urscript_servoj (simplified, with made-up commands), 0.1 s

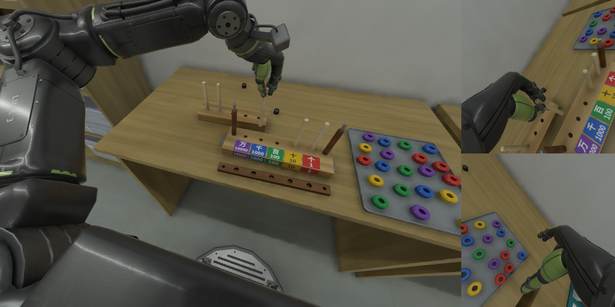R joints 103 64 -68 58 93 -87 -24, 537 -501 1014, 1 0 -100, 94 35 1, 96, tips 15 -12 123, 23 106 124, 6 106 125, -10 40 66, -21 39 60. L joints 110 36 -89 102 83 -64 39, 514 47 982, 8 -5 -99, -83 54 -10, 2, tips 16 -39 124, 24 -55 125, 7 -57 125, -10 -42 56, -22 -41 51. Torso joints 261. Base. Camera 94 20 1224, 60 18 -78, 29 -96 0
right: servoj([1.7949, 1.1091, -1.1892, 1.0154, 1.6224, -1.5163, -0.4245])
right: rq_move(0)
right: set_thumb([0.015, -0.012, 0.123])
right: set_index([0.023, 0.106, 0.124])
right: set_middle([0.006, 0.106, 0.125])
right: set_ring([-0.010, 0.040, 0.066])
right: set_little([-0.021, 0.039, 0.060])
left: servoj([1.9254, 0.6266, -1.5474, 1.7847, 1.4572, -1.1232, 0.6781])
left: rq_move(249)
left: set_thumb([0.016, -0.039, 0.124])
left: set_index([0.024, -0.055, 0.125])
left: set_middle([0.007, -0.057, 0.125])
left: set_ring([-0.010, -0.042, 0.056])
left: set_little([-0.022, -0.041, 0.051])
set_torso([0.261])
set_base([0.000, 0.000, 0.0000])

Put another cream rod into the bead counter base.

right: servoj([1.7939, 1.1096, -1.1892, 1.0166, 1.6226, -1.5153, -0.4238])
right: set_middle([0.005, 0.106, 0.125])
right: set_ring([-0.010, 0.040, 0.067])
left: servoj([1.9364, 0.5436, -1.5464, 1.8230, 1.4287, -1.1363, 0.7917])
left: rq_move(255)
left: set_thumb([0.016, -0.051, 0.120])
left: set_index([0.022, -0.050, 0.123])
left: set_middle([0.006, -0.050, 0.122])
left: set_little([-0.021, -0.041, 0.051])
set_base([0.000, 0.000, 0.0001])
